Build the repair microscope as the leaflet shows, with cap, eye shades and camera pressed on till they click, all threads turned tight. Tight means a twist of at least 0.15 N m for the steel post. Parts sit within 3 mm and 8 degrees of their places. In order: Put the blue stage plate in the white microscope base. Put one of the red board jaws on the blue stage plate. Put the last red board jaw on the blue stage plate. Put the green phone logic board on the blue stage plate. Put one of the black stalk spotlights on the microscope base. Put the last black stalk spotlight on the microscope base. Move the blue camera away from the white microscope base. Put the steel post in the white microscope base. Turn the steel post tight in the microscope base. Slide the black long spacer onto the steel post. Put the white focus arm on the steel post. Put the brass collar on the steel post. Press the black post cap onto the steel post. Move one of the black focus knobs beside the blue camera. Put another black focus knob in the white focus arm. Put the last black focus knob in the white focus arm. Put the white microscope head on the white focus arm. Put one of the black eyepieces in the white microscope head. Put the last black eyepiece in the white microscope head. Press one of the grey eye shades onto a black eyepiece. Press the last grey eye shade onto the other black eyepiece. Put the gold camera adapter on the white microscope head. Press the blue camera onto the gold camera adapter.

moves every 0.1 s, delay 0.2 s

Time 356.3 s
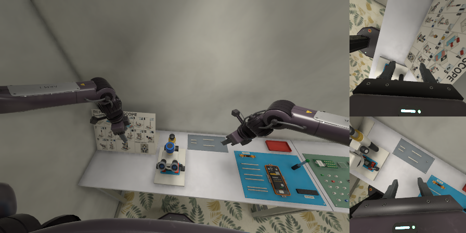C548 R568637340484595528584498554053e625544268 L432638346501600501476499597066e393536290 E505548

Le500504501
hold
hold
hold
hold
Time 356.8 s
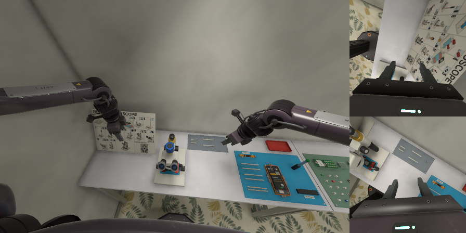C548 R567637340484595528584498554053e625544269 L430638347501600501479499598066e392537290 E505548

hold
L502499499
hold
hold
L500500499
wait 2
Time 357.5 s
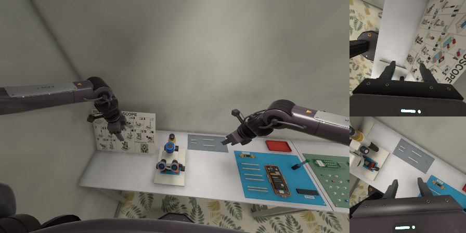C548 R567637340484595528584498554053e625544268 L431638347500600501479499598066e392537290 E505548

hold
hold
hold
hold
hold
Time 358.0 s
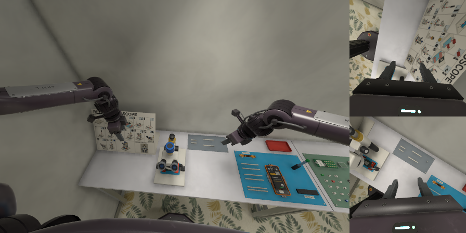C548 R567637340484595528584498554053e625544268 L431638347500600501479499598066e392537290 E505548

hold
hold
hold
hold
hold
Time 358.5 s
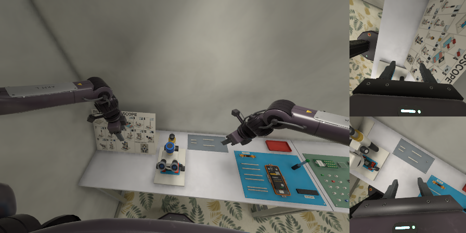C548 R567637340484595528584498554053e625544268 L431638347500600501479499598066e392537290 E505548

done
